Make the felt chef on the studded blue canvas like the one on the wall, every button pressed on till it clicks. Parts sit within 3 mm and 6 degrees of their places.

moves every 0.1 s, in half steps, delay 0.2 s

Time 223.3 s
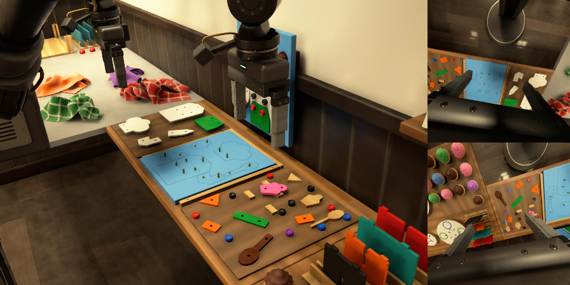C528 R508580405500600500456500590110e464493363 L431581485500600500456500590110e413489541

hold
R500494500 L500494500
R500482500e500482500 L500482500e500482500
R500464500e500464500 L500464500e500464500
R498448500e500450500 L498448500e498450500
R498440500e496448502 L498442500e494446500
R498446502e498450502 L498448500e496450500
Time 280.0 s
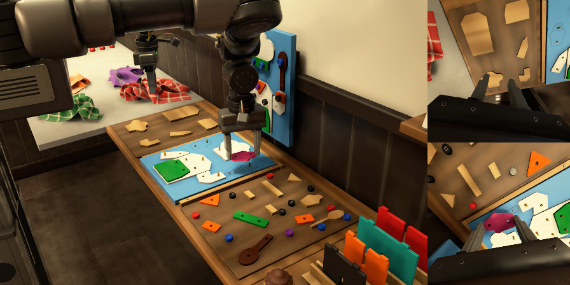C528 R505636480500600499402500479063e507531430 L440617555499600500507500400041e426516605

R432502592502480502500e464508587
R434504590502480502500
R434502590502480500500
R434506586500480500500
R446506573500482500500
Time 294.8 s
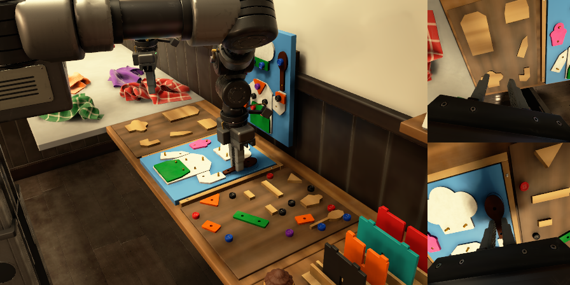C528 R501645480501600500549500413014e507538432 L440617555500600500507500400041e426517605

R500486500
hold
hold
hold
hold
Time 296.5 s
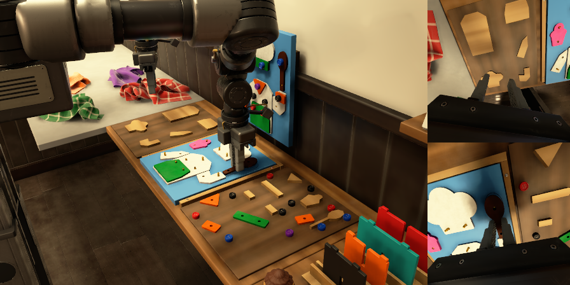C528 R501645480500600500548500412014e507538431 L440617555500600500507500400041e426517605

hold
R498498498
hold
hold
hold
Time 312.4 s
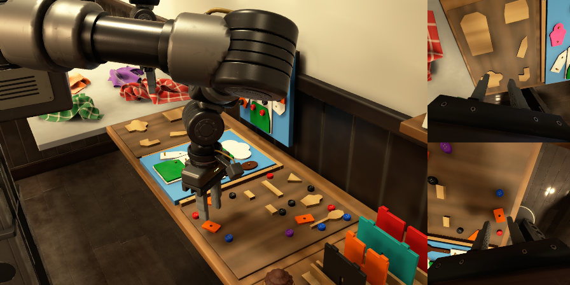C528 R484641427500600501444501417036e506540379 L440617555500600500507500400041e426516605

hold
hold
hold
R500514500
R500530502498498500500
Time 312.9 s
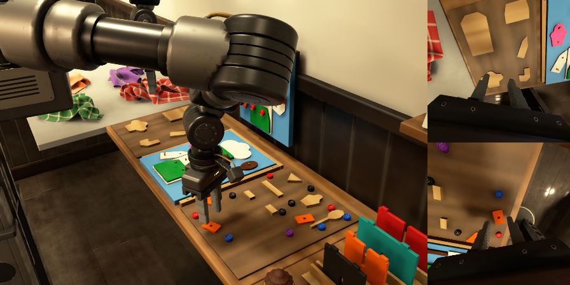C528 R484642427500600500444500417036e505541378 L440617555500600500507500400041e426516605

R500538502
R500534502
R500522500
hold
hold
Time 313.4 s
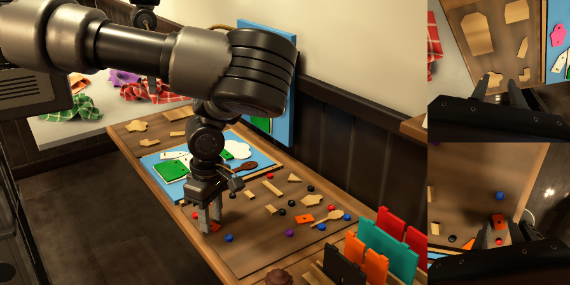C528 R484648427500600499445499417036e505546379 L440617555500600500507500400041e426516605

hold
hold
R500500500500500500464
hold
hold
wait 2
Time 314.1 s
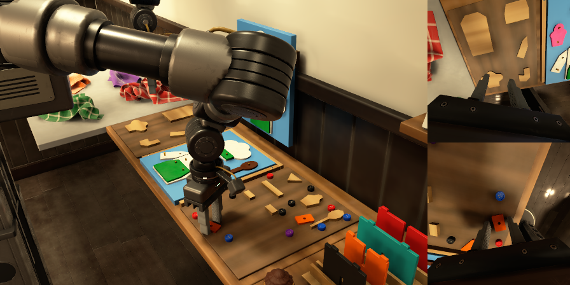C528 R484649427500600500445500417036e505547379 L440617555500600500507500400041e426516605

hold
R500486500
R500464500
R494442514500504500500
R485430536500512500500e519448546
R471440565500520500500e526454587
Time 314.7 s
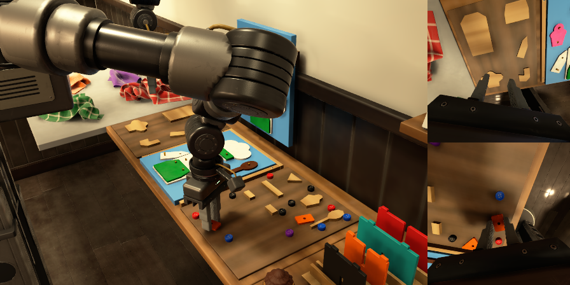C528 R484646427500600500445500417023e505545379 L440617555500600500507500400041e426516605

R462468589500530500500
R454492607500536500500
R453502613500538500500
R453502611500538500500
R451502611500540500500
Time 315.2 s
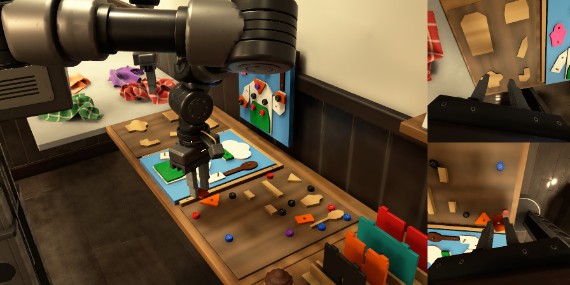C528 R477635443500600500430500429023e510538400 L440617555500600500507500400041e426516605

R451502611500540500500e481506632
R451502611500538500500
R451500613502538500500
R451500611502540500500e457496615
R453500609502538500500e453484609
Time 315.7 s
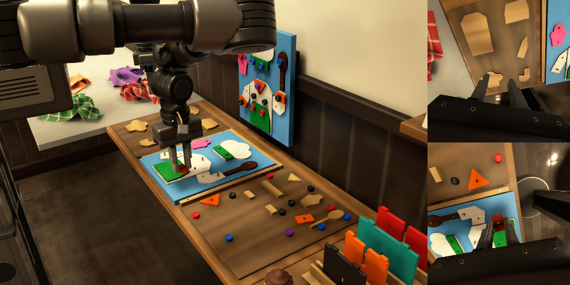C528 R466636470500600499411500455023e506541434 L440617555500600500507500400041e426517605

R455502609500538500500e446486605
R458506595500534500500
R468512573500526500500
R481520544502516500500
R492526520
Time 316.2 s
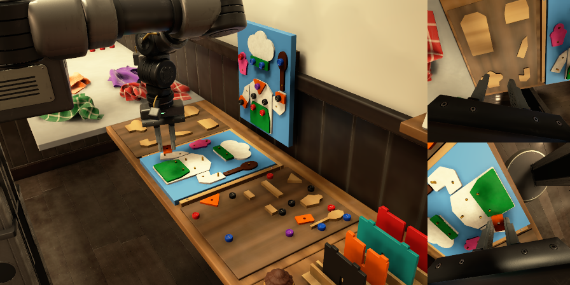C528 R455637494500600499402500483023e493540461 L440617555500600500507500400041e426517605

R500524504
hold
hold
hold
hold
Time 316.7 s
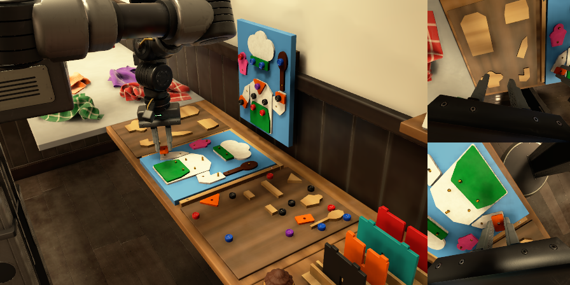C528 R451641502500600500400500492023e490545465 L440617555500600500507500400041e426516605

hold
hold
R500510498
R498518500500502500500
R498520500
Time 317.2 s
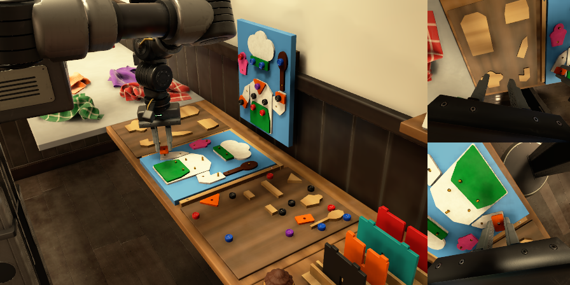C528 R451641502500600500400500492023e490545465 L440617555500600500507500400041e426517605

R498516500
R500510500
hold
hold
R500500498500500500540
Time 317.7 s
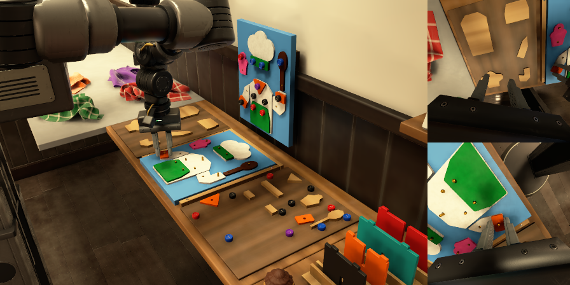C528 R451645503500600500400500493023e489548465 L440617555500600500507500400041e426517605

R500500498500500500540
R500500500500500500540
R500500500500500500530
hold
hold
R500494500
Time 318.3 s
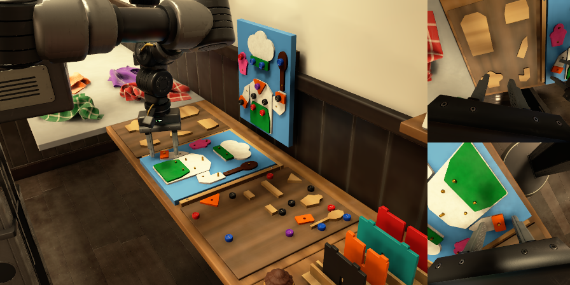C528 R451645502500600500400500493063e489548465 L440617555500600500507500400041e426517605

R500474500
R502452498500494500500
R508446488500474500500
R515456476500450500500e520450482
R521476465500434500500e521458475
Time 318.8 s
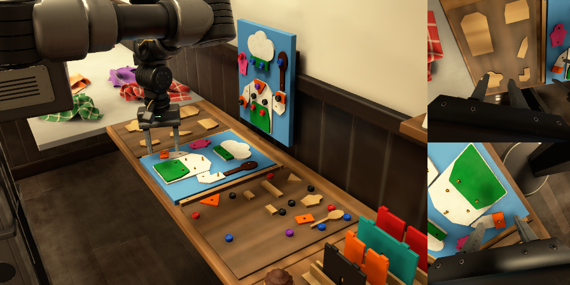C528 R451641502500600500400500492064e490545465 L440617555500600500507500400041e426517605

R523492461500426500500
R523502461500424500500
R523504463500424500500
R523502463500424500500
R523502463500424500500
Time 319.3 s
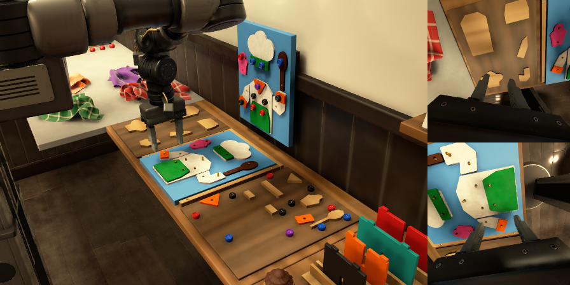C528 R456635495500600500418500443064e495536459 L440617555500600500507500400041e426517605

R523502463500424500500e517482470
R523502463500424500500e517482470
R523502463500424500500e517484470
R521504464500426500500e515488470
R523502463500424500500
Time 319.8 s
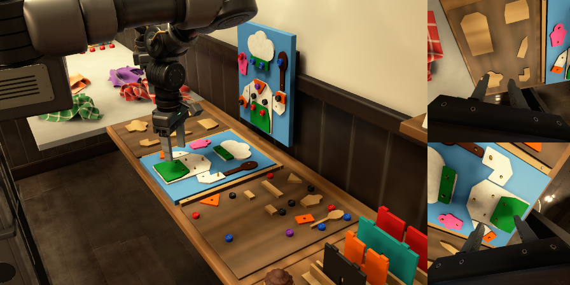C528 R462636486500600500469500405064e499533452 L440617555500600500507500400041e426516605

R523502463500424500500
R523502463500424500500
R521504464500424500500
R523502461500424500500e513488464
R523502463500424500500
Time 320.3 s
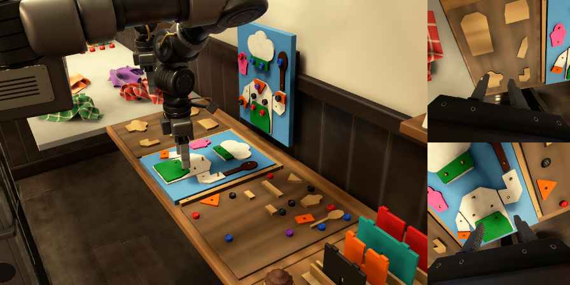C528 R467636477500600501532501405064e503530443 L440617555500600500507500400041e426516605

R523502463500424500500e515506452 Le500502500
R523502463500424500500e517512448 Le500504500
R523502461500424500500e515510448 Le502496498
R523502463500424500500e515514446
R521504464500422500500e511514444 Le502492498
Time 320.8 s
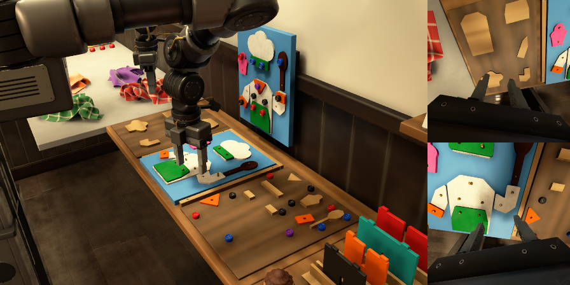C528 R473637468499600500582501443064e507530433 L440617555500600500507500400041e426517605

R521504464500424500500e509506452
R523502463500424500500e507498454
R523502463500424500500e507508446
R523502465500426500500e507510446
R521506467500432500500
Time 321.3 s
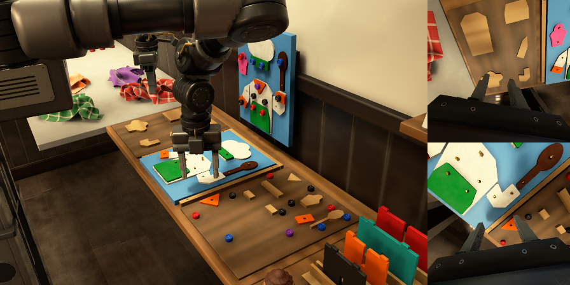C528 R478638460499600500600501498064e509532421 L440617555500600500506500400041e426516605

R515514476500450500500
R508522486500470500500
R502520494500486500500
hold
hold
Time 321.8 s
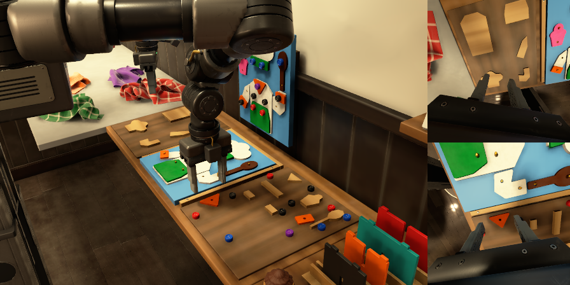C528 R483640453499600500587501550064e510534411 L440617555500600500507500400041e426516605

hold
R502516498500498500500e500522490
R504532498502494498500e498546480
R504540498e496550484
R502534498
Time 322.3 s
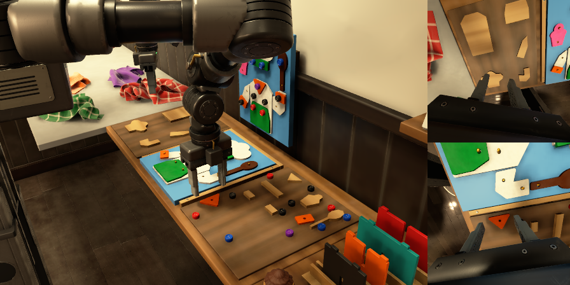C528 R483642453499600500585501553064e510536411 L440617555500600500507500400041e426516605

R502520500500500500500
R500508500
hold
hold
hold
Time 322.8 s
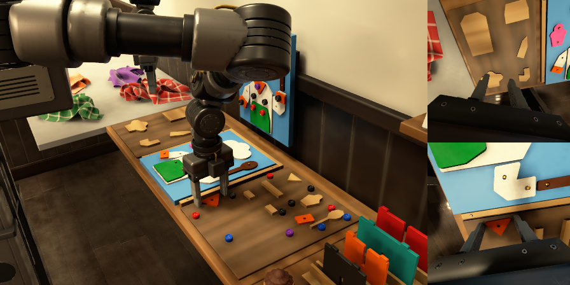C528 R484649452500600500584500554064e509544409 L440617555500600500507500400041e426516605

R500500498500500500460
R500500500500500500460
R498500500500500500460
hold
R500500500500500500460
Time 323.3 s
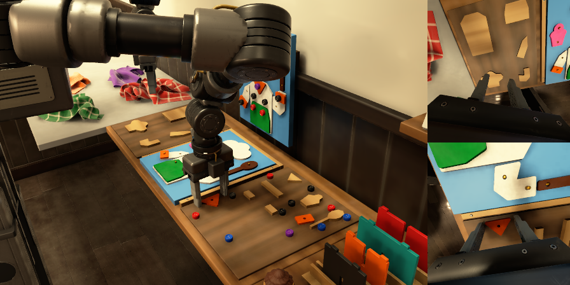C528 R484649452500600500584500554057e509544409 L440617555500600500507500400041e426516605

R500500500500500500490
R500488500500500500490
R500468500500500500490
R500446506500508500500
R498430518500520500500
R497438534500538500500
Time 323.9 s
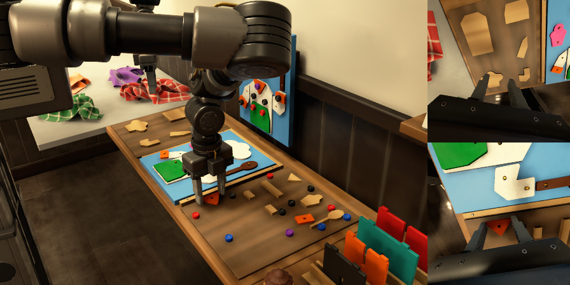C528 R484648452500600500584500554052e510542408 L440617555500600500507500400041e426516605

R495464550498554500500
R495492560498566500500
R493502564500570500500
R495502564502570500500e493508554
R495502562502570500500
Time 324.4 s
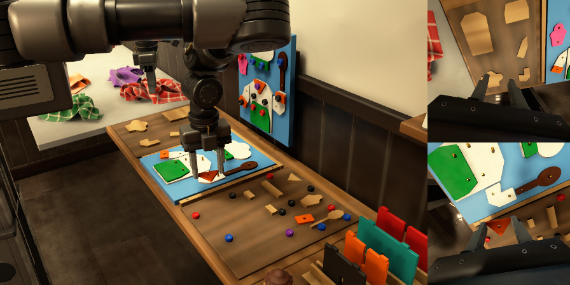C528 R483636461500600500597500523052e510535416 L440617555500600500507500400041e426516605

R495500562500568500500
R493500562500570500500
R493500562500570500500
R493502562500570500500
R495502562500568500500
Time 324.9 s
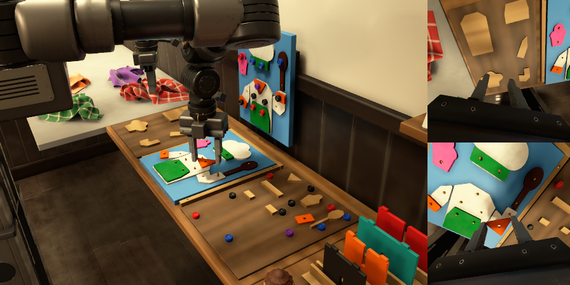C528 R482636477500600500594500465052e507538430 L440617555500600500507500400041e426516605

R495502560500568500500
R495506550500558500500
R497514540502544498500
R499522524502528498500
R500526510
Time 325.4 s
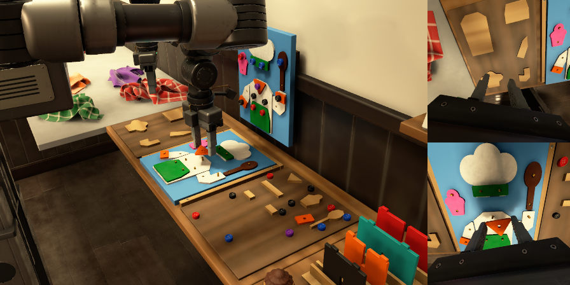C528 R480637491500600500560500420052e503542441 L440617555500600500507500400041e426516605

R500520502500504500500
R498512500
hold
R500500500500500500500
hold
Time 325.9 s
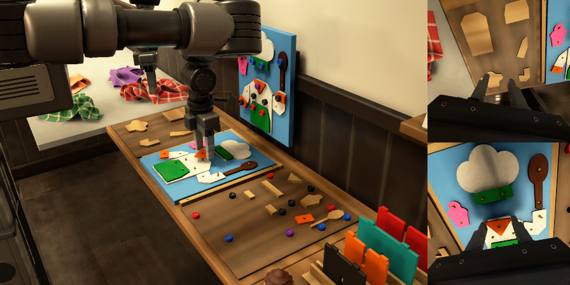C528 R480642494500600501549500413052e502547444 L440617555500600500506500400041e426516605

hold
R500500498500496502500
R498502496498492502500
R498508496
R498516498500496500500
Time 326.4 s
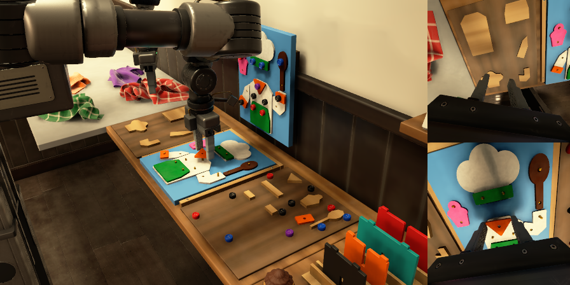C528 R480642494500600500550501414052e502547444 L440617555500600500507500400041e426516605

R500518500
R500514500
R500508500
hold
hold
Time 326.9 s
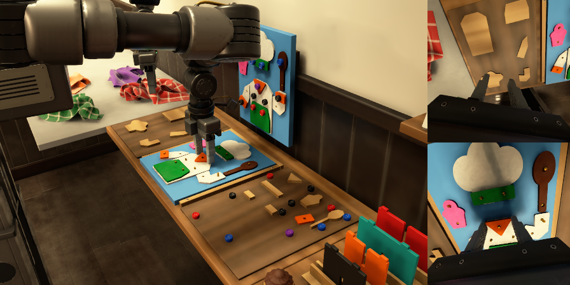C528 R480645494499600500553500415052e501549444 L440617555500600500507500400041e426516605

hold
R500500500500500500510
R500500500500500500508
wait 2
R500486498e502482504
R500462498e506468500
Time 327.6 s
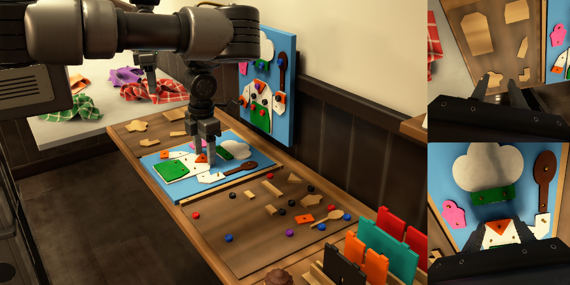C528 R480645494499600500553500415060e501549444 L440617555500600500507500400041e426516605

R516446484500490500500e516454480
R539450455500474500500
R564468426500460500500
R576488408500452500500
R582500404500448500500
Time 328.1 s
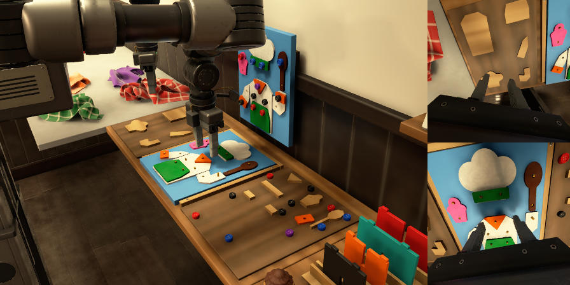C528 R483637491500600500559500419060e504542440 L440617556500600500507500400041e426516605

R582504404500448500500
R582504406500448500500
R580506406500448500500e508476414
R580506406500446500500e504478420
R582504406500446500500e500478426
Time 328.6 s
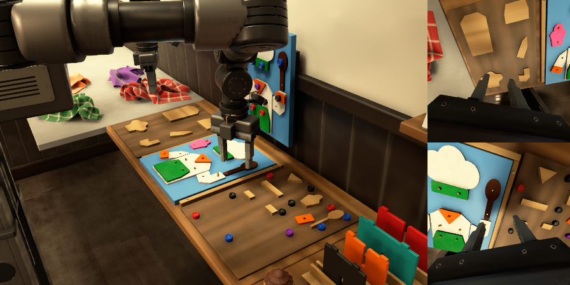C528 R503636468500600500587500450060e510536416 L440617555500600500506500400041e426516605

R582504406500446500500
R582504404500446500500
R578506408500448500500e493500440
R578504412500450500500e493506444 Le500502500
R562512427500458500500
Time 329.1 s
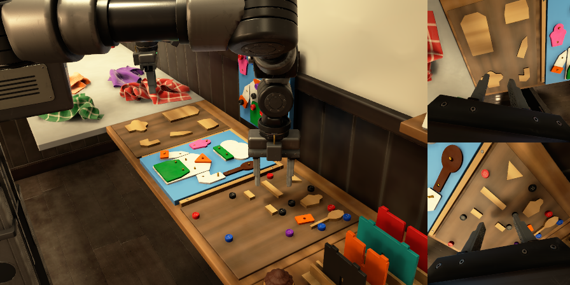C528 R523637446499600500600501493060e510531398 L440617555500600500506500400041e426516605

R541522451500472498500
R517522478
R506514494500496500500
hold
hold
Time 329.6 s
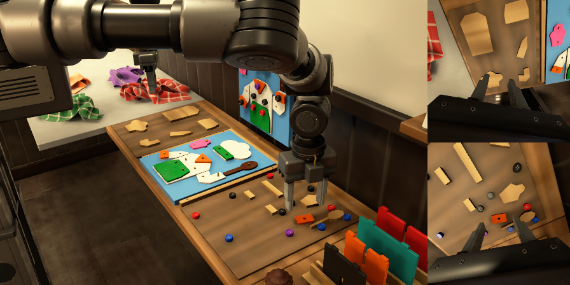C528 R536641430499600500598501522060e509534390 L440617555500600500507500400041e426516605

hold
hold
R498516500500502498490
R498532500500504498500
R498540500
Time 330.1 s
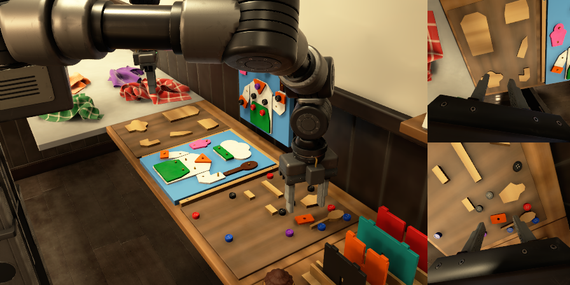C528 R536642430499600500597501522060e509534390 L440617555500600500507500400041e426516605

R500534500
R500520498
hold
hold
hold
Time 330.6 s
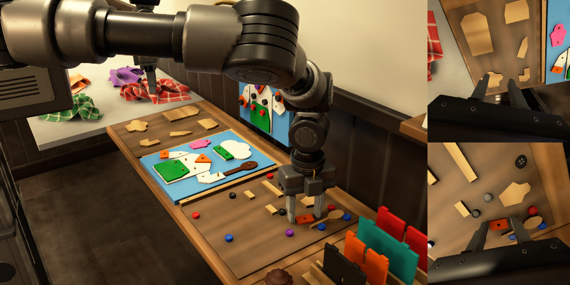C528 R536649430500600500598500521050e509539392 L440617555500600500507500400041e426516605

hold
R500500500500500498460
R500500500500500498460
R500500500500500500460
R500500500500500500460
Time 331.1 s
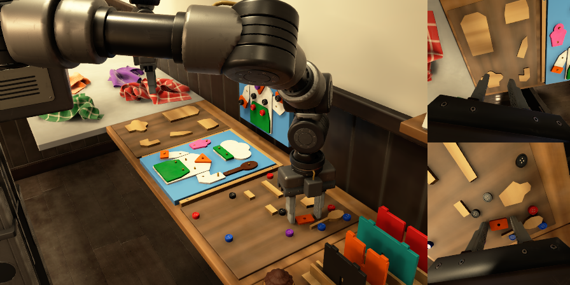C528 R536649430501600500598499521050e509539392 L440617555500600500507500400041e426516605

R498500500500500500490
R498500500500500500490
R500488500500500500490
R500468500
R492444508500506500500
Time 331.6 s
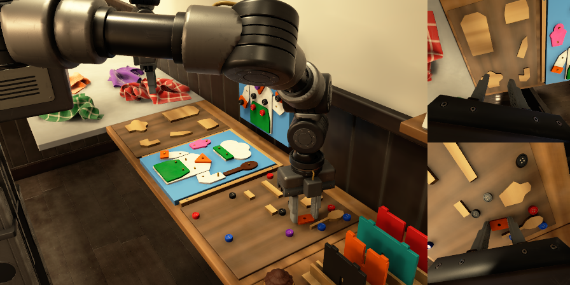C528 R536649430501600500598499521037e509539391 L440617555500600500507500400041e426516605

R478428519500516502500
R459436537500532502500
R437464557500548500500
R422492572500560500500
R418502576500564500500
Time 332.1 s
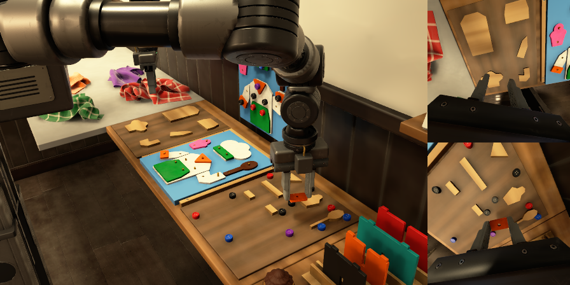C528 R530636435500600500600500506037e508532389 L440617555500600500507500400041e426516605

R416504576500566502500e507516552
R416502576500566502500
R416502576500566502500
R416502578500566500500
R418502576500566500500
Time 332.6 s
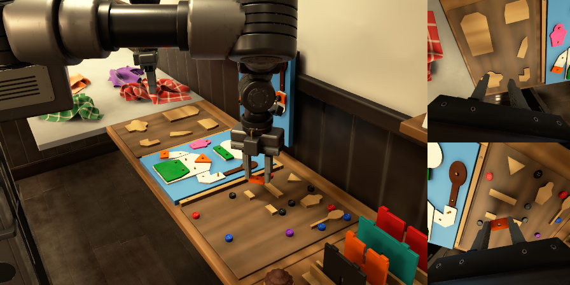C528 R512636451500600500591500459037e510535399 L440617555500600500507500400041e426516605

R420504574500564500500
R431506562500554500500
R449516545500538500500
R471522527500524500500
R488526510
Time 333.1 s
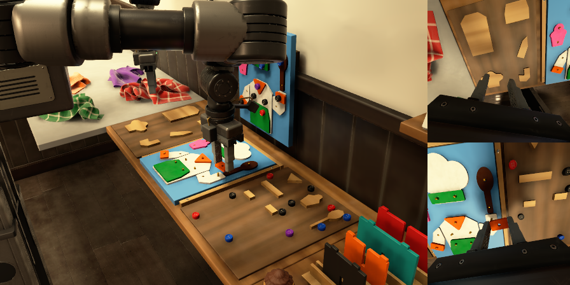C528 R491637470501600500556500417037e509542417 L440617555500600500507500400041e426516605

R498520502502504500500
R500512498
hold
hold
hold
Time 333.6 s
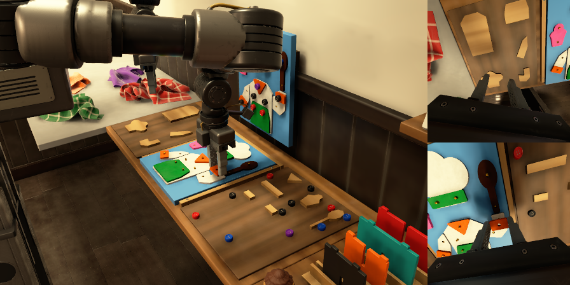C528 R489642472500600500549500413037e508547421 L440617555500600500506500400041e426516605

hold
hold
R502500502498502500500
R504500504
R504500504
R502504502
